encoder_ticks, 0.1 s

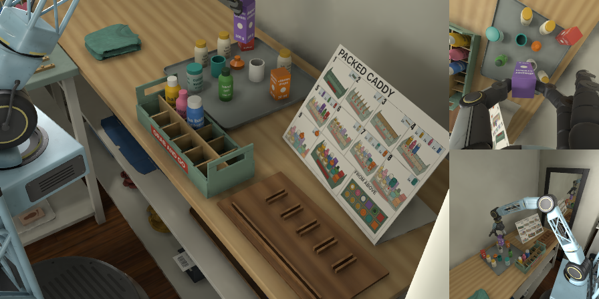R joints 15 33 23 84 -13 64 -1, 801 2 1079, 4 0 -100, 98 19 4, 38, tips 0 -33 175, 30 107 171, 0 28 177, -30 106 171. Torso joints 463. Base. Camera -223 -967 1778, 52 53 -67, 72 -70 0
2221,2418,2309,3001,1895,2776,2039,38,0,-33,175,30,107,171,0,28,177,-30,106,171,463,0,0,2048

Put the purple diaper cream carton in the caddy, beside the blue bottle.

2264,2342,2300,3111,1925,2744,2047,23,0,-9,167,30,107,172,0,-9,161,-30,106,172,463,0,0,2048
